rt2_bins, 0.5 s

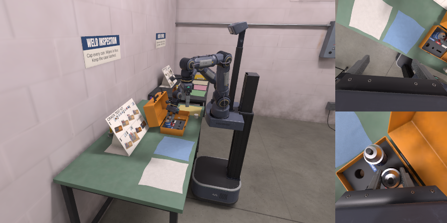R 472 224 88, 22 35 -91, 85 -53 0, 44. L 296 570 402, 0 0 -100, 36 -93 0, 110. Base. Camera 148 1643 804, 21 -89 -40, -97 -24 2

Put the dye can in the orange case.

0 128 128 127 128 128 128 115 128 128 128 128 128 128 0 128 128 128
